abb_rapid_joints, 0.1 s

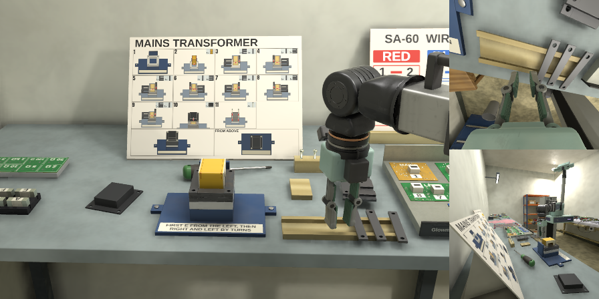R joints 51 88 58 58 0 -87 23, 415 -446 48, 1 0 -100, -96 -28 0, 22. Torso joints 608. Base. Camera 566 285 505, 6 -91 -41, -100 -6 -2
MoveAbsJ [50.7,87.7,57.7,57.7,0.1,-87.4,22.8], vmax, fine, tool0;
g_MoveTo 21.5;
Set_torso [608.1];
Set_base [0.0,0.0,0.0];

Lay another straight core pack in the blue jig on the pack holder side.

MoveAbsJ [52.3,86.9,41.1,41.1,-0.2,-87.0,36.7], vmax, fine, tool0;
Set_base [0.1,0.0,0.0];
